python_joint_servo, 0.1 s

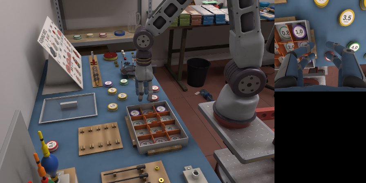R joints 18 11 129 0 41 75, 690 -120 60, 0 1 -100, -7 -100 -1, 29, tips 19 -23 146, 18 23 146, -18 23 146, -18 -23 147. Torso joints 262. Camera 903 634 583, -20 -82 -54, -97 24 0
arm.servo_j([0.316, 0.187, 2.249, 0.008, 0.710, 1.316])
arm.gripper.move(0.029)
arm.move_thumb(0.019, -0.023, 0.146)
arm.move_index(0.018, 0.023, 0.146)
arm.move_middle(-0.018, 0.023, 0.146)
arm.move_ring(-0.018, -0.023, 0.147)
torso.move(0.262)

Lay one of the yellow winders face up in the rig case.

arm.servo_j([0.377, 0.291, 2.105, -0.006, 0.750, 1.307])
arm.gripper.move(0.030)
arm.move_middle(-0.018, 0.024, 0.147)
arm.move_ring(-0.018, -0.023, 0.146)
